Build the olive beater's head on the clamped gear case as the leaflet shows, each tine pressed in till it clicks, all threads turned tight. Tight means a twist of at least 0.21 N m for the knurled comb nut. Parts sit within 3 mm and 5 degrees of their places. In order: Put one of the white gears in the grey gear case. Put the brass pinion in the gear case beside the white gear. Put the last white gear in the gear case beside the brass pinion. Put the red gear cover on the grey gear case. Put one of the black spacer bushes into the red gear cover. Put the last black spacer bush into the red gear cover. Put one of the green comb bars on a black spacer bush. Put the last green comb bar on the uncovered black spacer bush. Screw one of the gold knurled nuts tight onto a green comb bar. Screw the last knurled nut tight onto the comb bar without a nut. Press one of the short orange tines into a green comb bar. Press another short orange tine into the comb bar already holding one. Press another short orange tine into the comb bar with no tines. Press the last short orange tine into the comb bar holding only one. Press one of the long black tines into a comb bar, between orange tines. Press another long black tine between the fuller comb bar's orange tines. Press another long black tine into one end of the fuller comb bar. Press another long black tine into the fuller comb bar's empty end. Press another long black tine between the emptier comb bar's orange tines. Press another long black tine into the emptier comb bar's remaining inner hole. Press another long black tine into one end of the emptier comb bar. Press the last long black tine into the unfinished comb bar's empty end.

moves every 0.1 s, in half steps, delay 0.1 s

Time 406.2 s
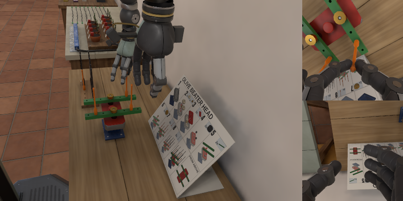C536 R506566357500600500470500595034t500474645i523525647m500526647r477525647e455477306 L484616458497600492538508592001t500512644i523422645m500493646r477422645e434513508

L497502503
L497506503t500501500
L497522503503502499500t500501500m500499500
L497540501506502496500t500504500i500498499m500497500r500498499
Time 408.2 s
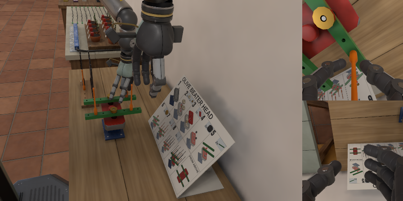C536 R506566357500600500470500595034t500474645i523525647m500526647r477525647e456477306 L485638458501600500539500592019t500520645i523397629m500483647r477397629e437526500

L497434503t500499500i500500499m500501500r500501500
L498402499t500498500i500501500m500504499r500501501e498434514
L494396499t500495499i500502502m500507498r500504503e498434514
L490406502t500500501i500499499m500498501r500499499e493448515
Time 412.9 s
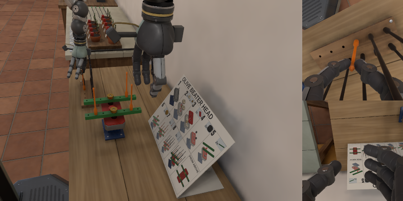C536 R506566358500600500470500595034t500474645i523525647m500526647r477525647e455477306 L420649514498600492522508597003t500511646i523402633m500490648r477398629e375526551

L502426490t500492496i500503503m500512494r500506505
L507416475t500492497i500505504r500508506e498464504
L514416456499504502500i500506505m500511495r500508506
L523426436499506502500i500507505r500505504
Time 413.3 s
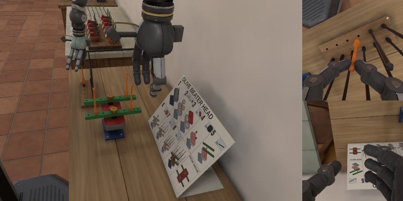C536 R506566358500600500470500595034t500474645i523525647m500526647r477525647e455477306 L421634511499600492522508597001t500510644i523404635m500492646r477405635e371520552

L529438419500506500500
L532446411500506500500
L534448412500508500500i500503502r500501500
Re503500503 L536448413500510500500e595474462
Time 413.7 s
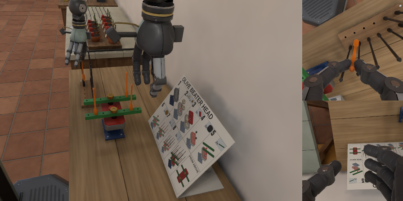C536 R506566358500600500470500595034t500474645i523525647m500526647r477525647e455477306 L427620495498600492526509596001t500510645i523410640m500492646r477410640e383516549

L538448412500510500500e596472454
L541452411500508500500i500502501r500504502e595472447
L544460410500508500500r500506503
L544470408500508500500
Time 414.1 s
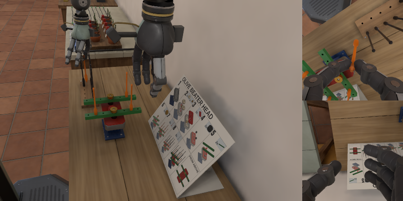C536 R506566358500600500470500595034t500474645i523525647m500526647r477525647e455477306 L435609476497600492533508594001t500510645i523413641m500492646r477413641e403510540

L544478408497506501500i500502501r500505503
L541488415498504499500i500502501r500505502
L533500429e556498440
L521514450498502499500i500503501r500502501e539504454
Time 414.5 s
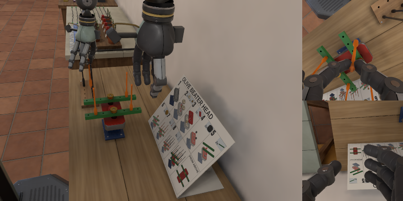C536 R506566357500600500470500595034t500474645i523525647m500526647r477525647e455477306 L445605456497600492537509592001t500510645i523415642m500492646r477419644e421509525

L512522475r500501500e521516474
L502522490
Li500504502
L497502503
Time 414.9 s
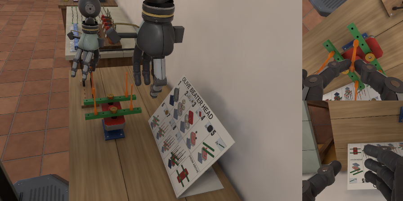C536 R506566357500600500470500595034t500474645i523525647m500526647r477525647e455477306 L449609448496600492538509592001t500510645i523418643m500492646r477422645e427511518

hold
hold
hold
hold
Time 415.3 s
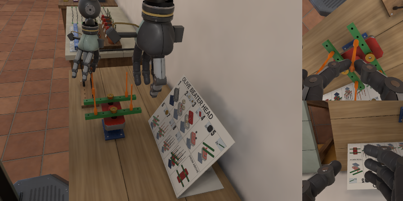C536 R506566357500600500470500595034t500474645i523525647m500526647r477525647e455477306 L449609448497600491538509592001t500510645i523421645m500492646r477422645e427511519

L497498503
hold
hold
hold
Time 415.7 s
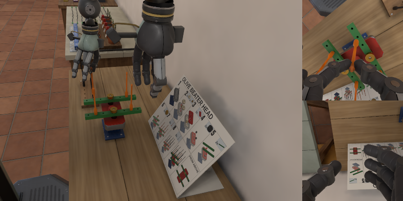C536 R506566357500600500470500595034t500474645i523525647m500526647r477525647e455477306 L449609448497600491538509592001t500510645i523421645m500492646r477422645e427511519

L494510504
L492518507
L493520506
L497518503
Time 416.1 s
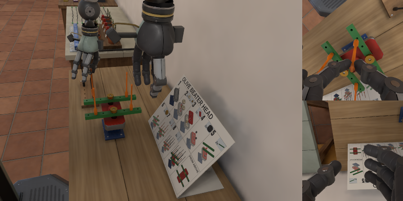C536 R506566357500600500470500595034t500474645i523525647m500526647r477525647e455477306 L448611449497600491538509592001t500510645i523421645m500492646r477422645e426512519

L497516501
L497514501
L497512501
L497512501
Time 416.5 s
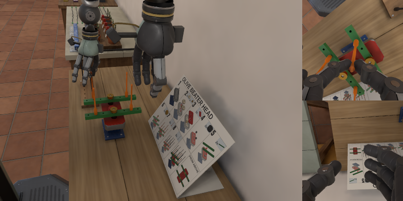C536 R506566357500600500470500595034t500474645i523525647m500526647r477525647e455477306 L448615449497600491538509592001t500510645i523421645m500492646r477422645e427515519

hold
hold
hold
L496500500t500496498m500505498
L497502501t500501500m500501500
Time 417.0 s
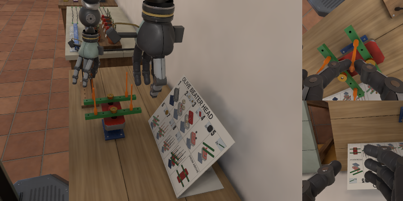C536 R506566357500600500470500595034t500474645i523525647m500526647r477525647e455477306 L448617449497600491538509592001t500510645i523421645m500492646r477422645e427516519

L497504501502500501500m500499500
L497506501t500501500
L496520500503500497500t500501500m500499500
L496540500507500494500t500501500i500498499r500498499
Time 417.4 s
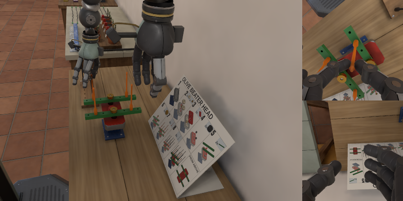C536 R506566357500600500470500595034t500474645i523525647m500526647r477525647e455477306 L448618449496600492538509592004t500512645i523421645m500490647r477422645e427517518

L496560498511500496500t500505500i500497499m500495500r500497499
L498570499511500496500t500507500i500487493m500493500r500486493
L498562499508500497500i500484490r500483491
L497546501503500497500t500504500i500484489r500484490e507526479
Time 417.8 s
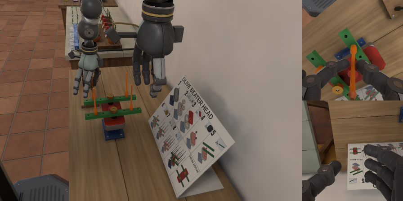C536 R506566357500600500470500595034t500474645i523525647m500526647r477525647e455477306 L448630449499600499538502592011t500515645i523417643m500486647r477418643e430524512

L497530501i500487490r500489492
L496520500
L495518502i500495496r500493494
L497518503i500497498
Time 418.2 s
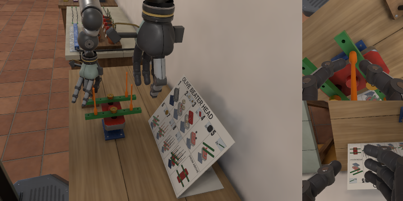C536 R506566357500600500470500595034t500474645i523525647m500526647r477525647e455477306 L448638448500600500538500592018t500519645i523401632m500483647r477403634e431528510

L497522503r500496496
L496524505502500501500r500498498
L496524505
Li500499499
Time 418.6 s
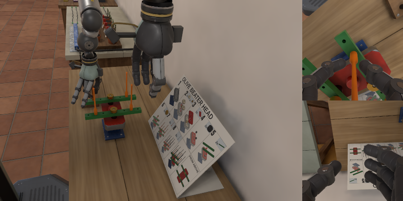C536 R505566357500600500470500595034t500474645i523525647m500526647r477525647e455477306 L449638448501600500538499592018t500519645i523398630m500483647r477398630e431529510

hold
hold
L495500506t500501500i500498498
L495472506
L497434503
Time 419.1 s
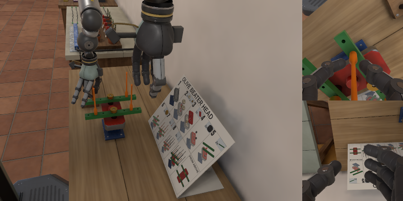C536 R506566357500600500470500595034t500474645i523525647m500526647r477525647e456477306 L448638449501600501538499592019t500519645i523399631m500483647r477398629e431529510

L498402499e502436510
L495396497e501430512
L495406502e498426508
L492428516499502502500e490426513
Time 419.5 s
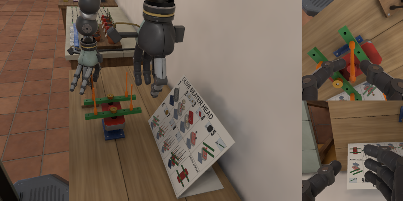C536 R506566358500600500470500595034t500474645i523525647m500526647r477525647e455477306 L448621449501600501538499592019t500520645i523399631m500483647r477398629e431517512

L493446534497504501500e477438531
L484472563497506503500
L480484587494508504500
L472506599494510504500
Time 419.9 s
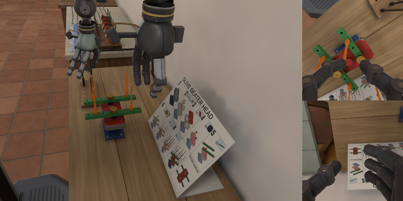C536 R506566357500600500470500595034t500474645i523525647m500526647r477525647e455477306 L447608456500600500541500591019t500520645i523399631m500483647r477398629e426505519

L473518602494510504500
L474534596494510504500
L477544588495508502500
L482552569497506501500
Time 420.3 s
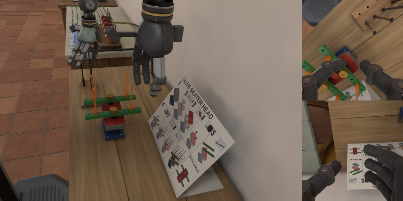C536 R506566358500600500470500595034t500474645i523525647m500526647r477525647e455477306 L441614480496600494548507587019t500520645i523399631m500483647r477398629e405509539

L487560547
L492576523
L495588506
L498588499
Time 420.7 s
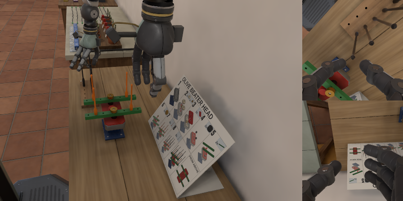C536 R506566358500600500470500595034t500474645i523525647m500526647r477525647e455477306 L439626488496600493550508586019t500520645i523399631m500483647r477398629e402515541

L498574499
L496556500
L496540500
L498520499
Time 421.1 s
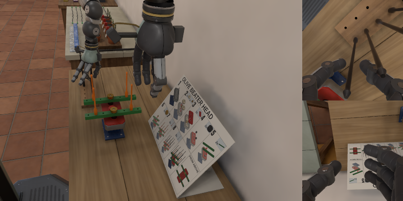C536 R506566358500600500470500595034t500474645i523525647m500526647r477525647e455477306 L439643488496600493550508587019t500520645i523399631m500483647r477398629e404526539

hold
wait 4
L498498499
hold
hold
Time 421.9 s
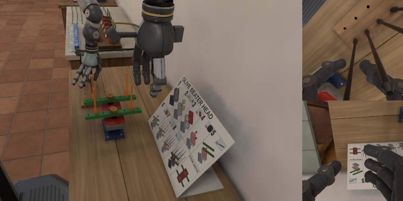C536 R506566358500600500470500595034t500474645i523525647m500526647r477525647e455477306 L439646488496600493550508587019t500520645i523399631m500483647r477398629e405527538

L499498497t500496500i500498498m500504500
L500498496t500495500m500506500
Lt500495500
L498500499t500495500i500498498m500506500
Lt500495500m500506500
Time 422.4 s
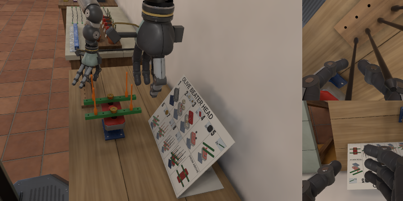C536 R506566358500600500470500595034t500474645i523525647m500526647r477525647e455477306 L440645487496600493550508586011t500516645i523400631m500487647r477398629e405527538

L497496501t500495500m500506500
L497482501t500495500m500506500
L498462499t500498499m500503498e503472503
L505436494t500496498i500499499m500508496r500503503
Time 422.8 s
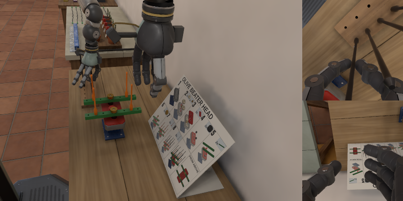C536 R506566358500600500470500595034t500474645i523525647m500526647r477525647e455477306 L439644487496600493550508586003t500512646i523400632m500491648r477398629e405527538

L513416486i500502502r500506505
L529406476t500494498i500504503m500509497
L541408464500496500500t500493497i500505504m500510496r500506505
L550416453499490502500i500505504m500511496r500506505
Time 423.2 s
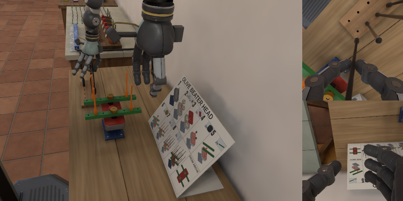C536 R506566358500600500470500595034t500474645i523525647m500526647r477525647e455477306 L443627485497600493550507587001t500512645i523402633m500493647r477402633e406517539

L557422447499486502500t500493497i500507505m500511495r500507505
L561430440500484500500e557460449
L560440433500482500500
L560450426500482500500i500504502r500505503
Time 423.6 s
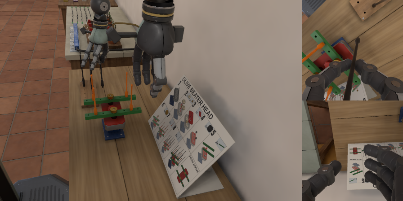C536 R506566358500600500470500595034t500474645i523525647m500526647r477525647e455477306 L455610473497600493541508591000t500511645i523409639m500493647r477409639e415508531

L562458423501480498500i500504502r500506503
L564468419501480498500i500504502r500506503
L561476416500480500500i500505503r500505503e556484416
L559484415500482500500i500505503r500505503e552476405
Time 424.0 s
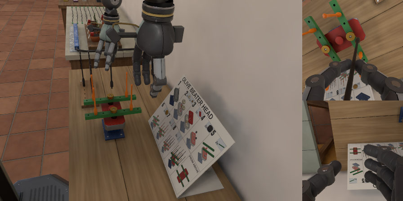C536 R506566357500600500470500595034t500474645i523525647m500526647r477525647e455477306 L469601456498600493527508596000t500511645i523414641m500493647r477416642e428505516

L556492416501486498500e546486405
L542506427499488497500
L530516444498490499500
L518526466t500492497m500511495
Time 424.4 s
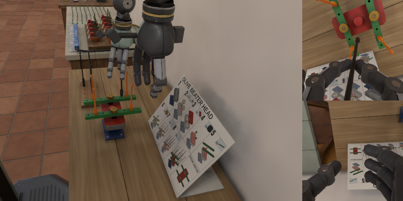C536 R506566357500600500470500595034t500474645i523525647m500526647r477525647e455477306 L482601436498600493515508599000t500511645i523419644m500493647r477420645e439504494

L508528484r500500499
L500520496
Lt500493497
L497498503501500498500r500502501
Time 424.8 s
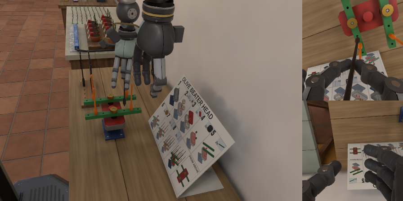C536 R506566358500600500470500595034t500474645i523525647m500526647r477525647e455477306 L484605432498600492514508599000t500511645i523419644m500493647r477421644e440507491

hold
L496498500
L495506497
L494514495
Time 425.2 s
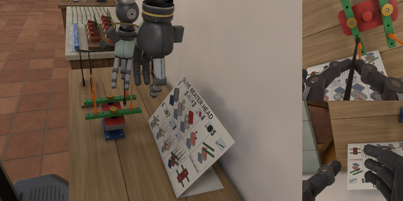C536 R506566357500600500470500595034t500474645i523525647m500526647r477525647e455477306 L484605432499600493514508599000t500511645i523419644m500493647r477422645e440507491

L495518497
L496516500
L496514500
L497512501
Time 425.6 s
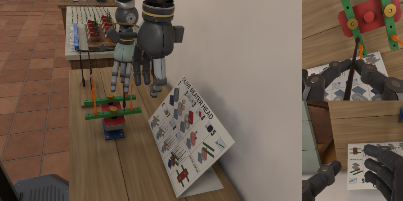C536 R506566357500600500470500595034t500474645i523525647m500526647r477525647e455477306 L484610432499600493514508599000t500511645i523419644m500493647r477423645e441510490

L497510501
L497510503
L497508503
hold
